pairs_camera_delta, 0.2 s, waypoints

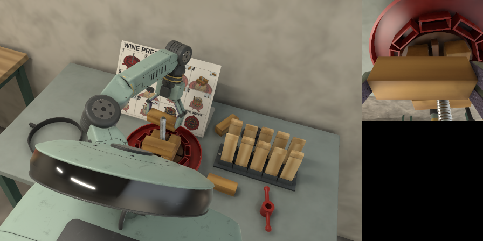R -64 -6 1240, -22 88 42, 89 36 -27, 109. Base. Camera 1068, 6 -69 -72

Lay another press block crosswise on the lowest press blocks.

position x=+0 y=+0 z=+0 grip=-9 | base forward=-3 left=-11 turn_left=+0.0
